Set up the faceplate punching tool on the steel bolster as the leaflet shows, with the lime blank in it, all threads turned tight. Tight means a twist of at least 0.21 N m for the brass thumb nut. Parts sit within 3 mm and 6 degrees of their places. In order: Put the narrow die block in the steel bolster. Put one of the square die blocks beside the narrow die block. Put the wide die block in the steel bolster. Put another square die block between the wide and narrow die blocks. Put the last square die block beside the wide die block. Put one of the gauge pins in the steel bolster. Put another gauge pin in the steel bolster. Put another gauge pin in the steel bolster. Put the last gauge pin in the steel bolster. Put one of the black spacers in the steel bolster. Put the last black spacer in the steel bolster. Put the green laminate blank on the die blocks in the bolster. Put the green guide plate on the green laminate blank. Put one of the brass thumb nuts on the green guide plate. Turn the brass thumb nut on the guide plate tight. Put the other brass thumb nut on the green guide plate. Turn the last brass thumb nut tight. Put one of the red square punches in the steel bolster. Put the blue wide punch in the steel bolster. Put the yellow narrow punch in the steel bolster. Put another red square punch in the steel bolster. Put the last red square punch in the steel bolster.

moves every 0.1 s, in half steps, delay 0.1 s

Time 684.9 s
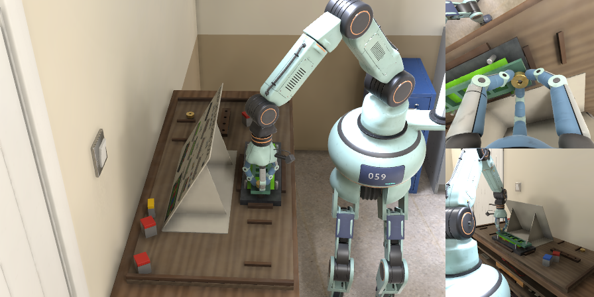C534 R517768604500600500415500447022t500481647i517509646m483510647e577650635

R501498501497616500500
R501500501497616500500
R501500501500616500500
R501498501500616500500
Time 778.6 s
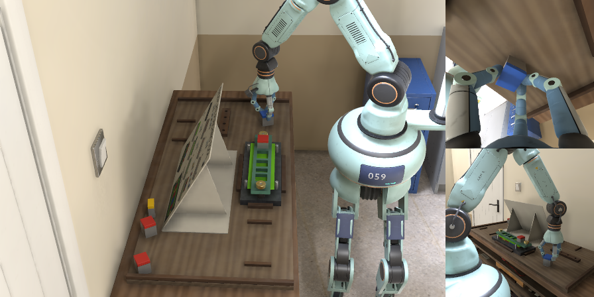C534 R527774719500600500474500596022t500461646i506507643m495507643e573645687

R499422486499494499500
R495420458499480499500i485480484m515480484
R490434428500464500500
R488452407500456500500
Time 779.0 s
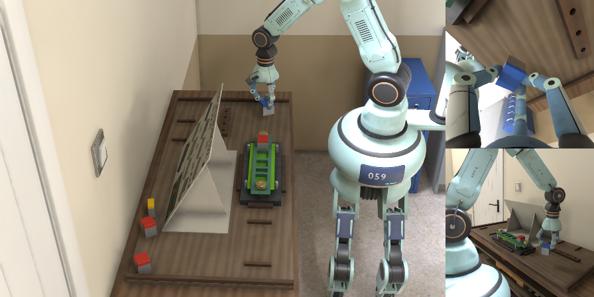C534 R526759713500600500463500593022t500460646i506506643m495506643e581639681

R487468401499452499500i486481485m514480485
R486476397499448499500
R486478397497450500500
R487480393497450500500i487480486m513480486
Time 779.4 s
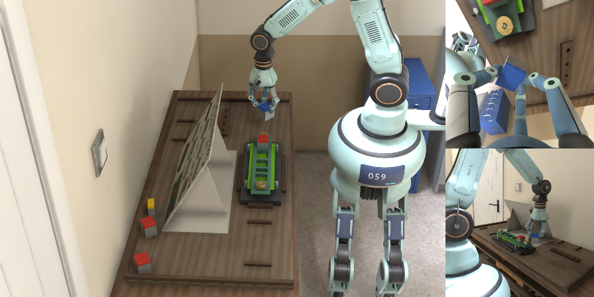C534 R523753691500600501432500573021t500460646i506506643m495506643e587636670

R486480394499448501500
R487480396500448500500
R486482397499450499500i488480487m511480487
R488490404499454499500
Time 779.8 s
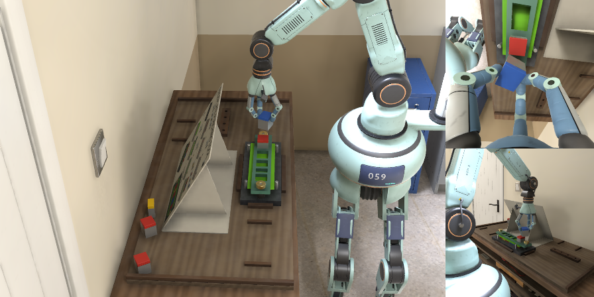C534 R521749671500600501412499547021t500460646i506506643m495506643e591635662

R489502417499460499500
R490514434497468500500i490480487m510479487
R492524449497476500500
R496534466499482499500
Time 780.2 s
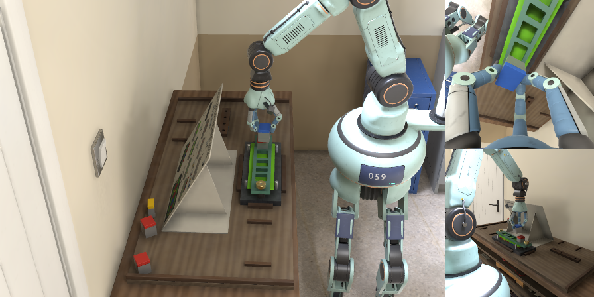C534 R518751651500600501401499516021t500459646i506505643m494505643e589637657

R498542479499488499500
R498538490i491480488m509479488
R500528497
R500514500
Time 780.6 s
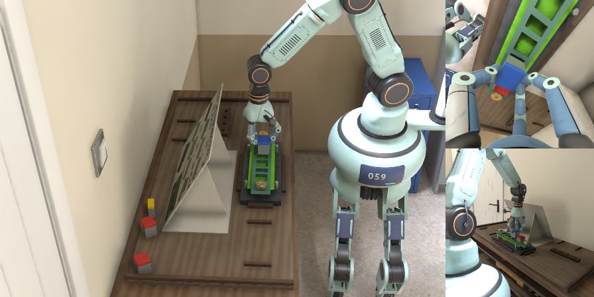C534 R517759647500600500400500509021t500459646i506505643m494505643e583640654

hold
hold
hold
R500496500504500504500
R501494499512500508500
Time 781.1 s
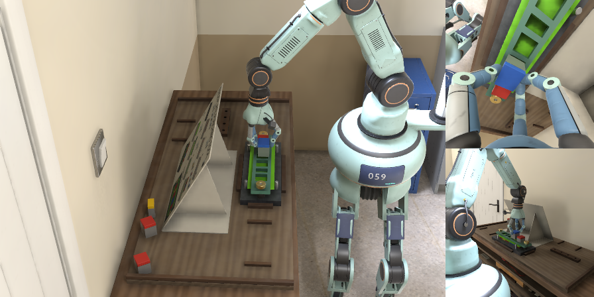C534 R517761647500600500400500509021t500459646i506505643m494505643e582640654

R501494499512502508500
R500496497509502508500
R500502500
R501506499
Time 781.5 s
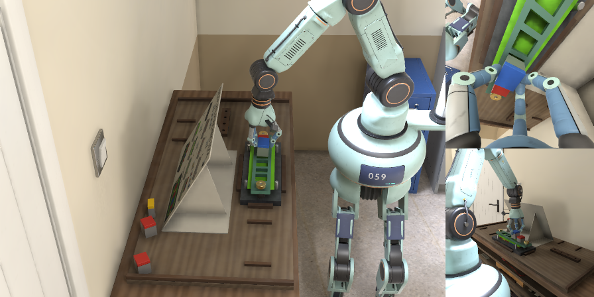C534 R517760647494600508401493509021t500459646i506505643m494504643e585640652

R503504494
R504500493
R504498496499500499500
R501502499496500496500
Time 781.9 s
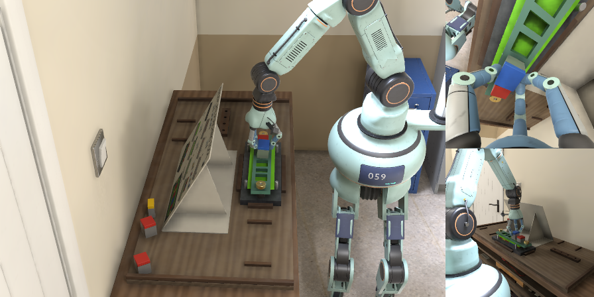C534 R517762647493599508401492509022t500459646i506505643m494505643e584640652

R501504501495500493500
R500506503495500493500
R499506504491500492500t500532488i492480488m508480488
R499508507490500491500
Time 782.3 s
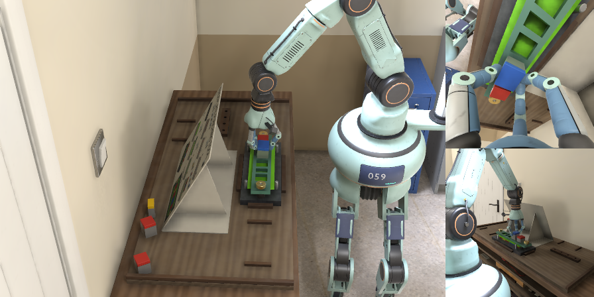C534 R517763647496600505401495509022t500459646i506505643m494505643e582641652

R499512507491502492500
R499512504494502495500
R500506503497500497500
hold
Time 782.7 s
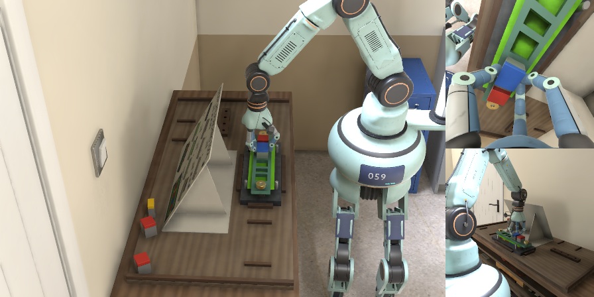C534 R516766648501600499400501510022t500459646i506505643m494505643e578642654

hold
R500502500t500525492i491487492m509487492
Rt500509498i498495498m502495498
Rt500499500i501501500m499501500
Rt500497500i503501500m497501500
Rt500495500i504502500m495502500
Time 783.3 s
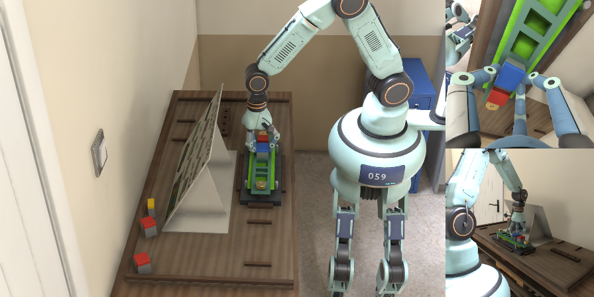C534 R516766648501600499400501509025t500456646i507506643m493506643e578643654

Rt500486500i527514502m473514502
Ri533518502m465518502
Rt500496500i524513502m475513502
Rt500505500i510505501m490505501
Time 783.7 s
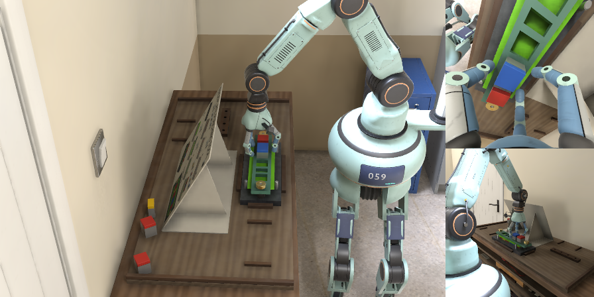C534 R516766648501600499400501509062t500445647i527516646m473516646e578643654

Rt500509500
Rt500509500
Rt500508500
hold
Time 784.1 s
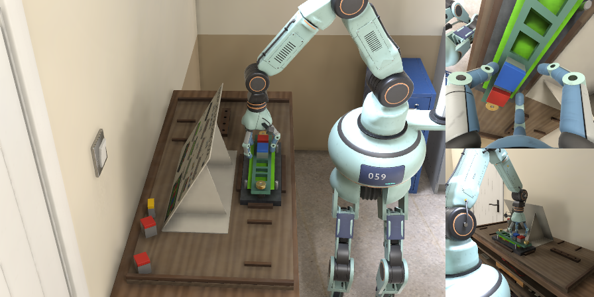C534 R516766648501600499400501509073t500452646i537521647m463521647e578643654

R500496500
R500486500
R500470500t500502500
R503452500
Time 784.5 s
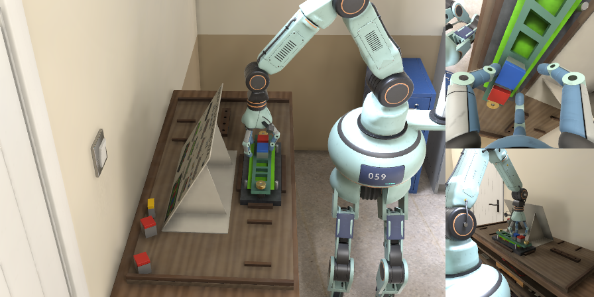C534 R516764648501600499400501509070t500456647i537521647m463521647e579642654

R504444501t500501500i495497500m505497500
R508466500501500501500t500499500i490494500m510494500
R513494498t500501500i496498500m504498500
R507512498501500501500t500510499i492496498m508496498
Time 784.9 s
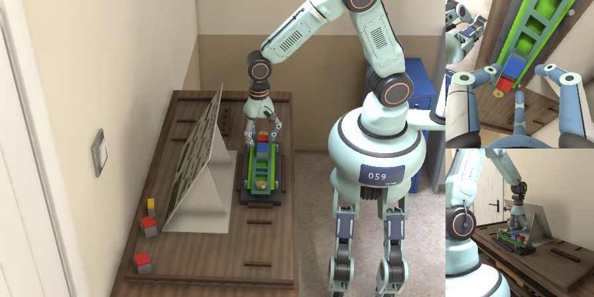C534 R518755648500600499400500509060t500457647i531518647m469518647e585639655

R503518500t500505500i496498500m504498500
R500514500t500506500i498499500m502499500
R500504500t500511497i485491495m515491495
Rt500504500i499499500m501499500
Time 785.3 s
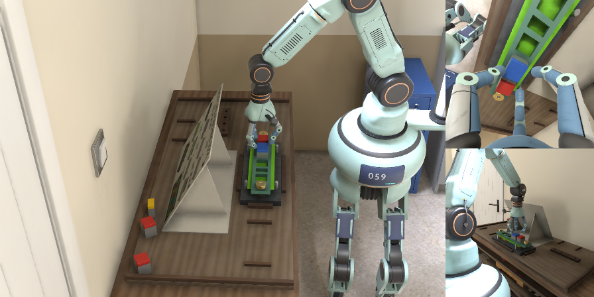C534 R518758648500600500400500509049t500465646i527516646m473516646e584639654

hold
Rt500507499i494496498m506496498 B501500500
Rt500501500i503502501m497502501 B506499500
Rt500500501 B515497500
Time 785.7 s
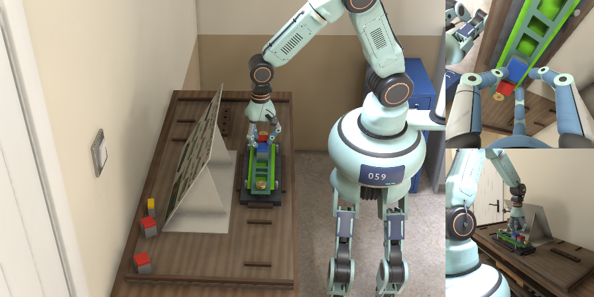C534 R518758647500600500400500509033t500473645i520511644m480511644e585639654

B525495500
Ri503502501m497502501 B536493499
B545492499
B552491499
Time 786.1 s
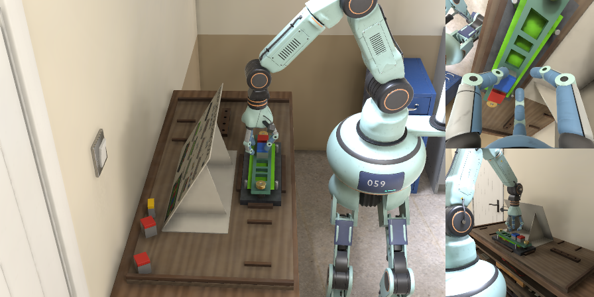C534 R515758636500600500400500509043t500470647i525515646m475515646e582639645

B558489499
B562488499
B565488499
B566488499
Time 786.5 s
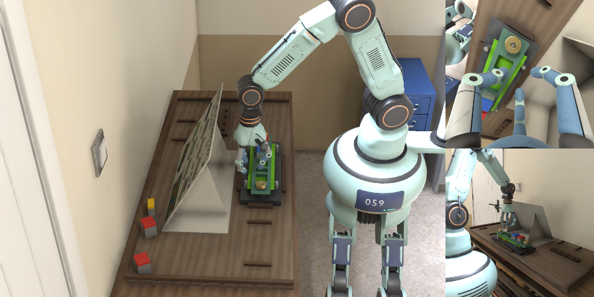C534 R508758611500600500400500510043t500470647i526515646m474515646e575639620

B565488499
B563488499
B558489499
B552491499
